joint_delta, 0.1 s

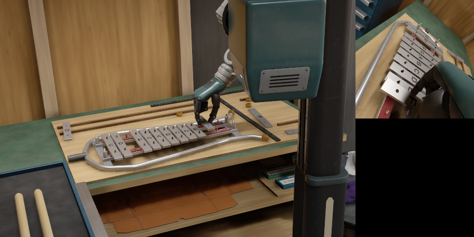R joints -49 8 67 115 87 -77 -67, 123 -444 64, 11 3 -99, 96 24 12, 10, tips 15 29 124, 15 64 126, 7 45 62, -10 42 56, -22 42 51. Torso joints 776. Base. Camera 330 1115 692, -7 -93 -37, -99 10 -5

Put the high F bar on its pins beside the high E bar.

R499502497505491502501490t501514496i502486496m500500500r500500501l500500500
